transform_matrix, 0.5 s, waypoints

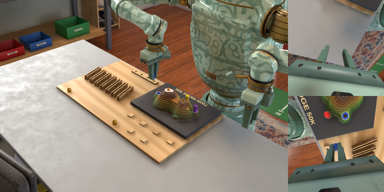R 402 -103 85, 0 -1 -100, 99 10 -1, 11. L 397 355 144, 0 0 -100, -98 -18 0, 44. Base. Camera 1154 756 755, -53 -64 -56, -78 62 3
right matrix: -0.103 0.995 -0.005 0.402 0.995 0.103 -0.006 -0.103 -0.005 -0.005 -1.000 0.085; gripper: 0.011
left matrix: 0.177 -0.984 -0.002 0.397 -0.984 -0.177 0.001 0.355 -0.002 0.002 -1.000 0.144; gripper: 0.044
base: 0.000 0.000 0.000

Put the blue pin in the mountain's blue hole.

right matrix: -0.103 0.995 0.000 0.437 0.995 0.103 0.000 -0.027 0.000 0.000 -1.000 0.101; gripper: 0.000
left matrix: 0.177 -0.984 -0.001 0.397 -0.984 -0.177 0.000 0.355 0.000 0.001 -1.000 0.144
